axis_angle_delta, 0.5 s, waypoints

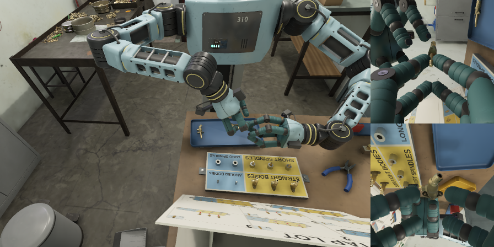R 435 39 120, 1 58 -81, -100 1 -1, 22, tips 19 -19 109, 19 20 109, -19 19 109, -19 -19 109. L 453 63 110, -1 -100 0, -1 0 -100, 0, tips 19 7 131, 19 -9 132, -19 -6 130, -19 6 130. Base. Camera 845 -66 567, -67 -11 -74, -10 99 -6

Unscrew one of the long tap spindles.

right position: -0.1 -2.6 3.6; rotation: -0.14 -0.52 0.84 0.1; gripper: 2.3; thumb: 0.0 0.0 0.0; index: 0.0 0.0 0.0; middle: 0.0 0.0 0.0; ring: 0.0 0.0 0.0
left position: 0.0 0.0 0.0; gripper: 0.0; thumb: 0.0 -1.1 -0.5; index: 0.0 1.8 -0.8; middle: 0.0 1.2 -0.6; ring: 0.0 -1.1 -0.6
base: 0.0 0.0 0.0
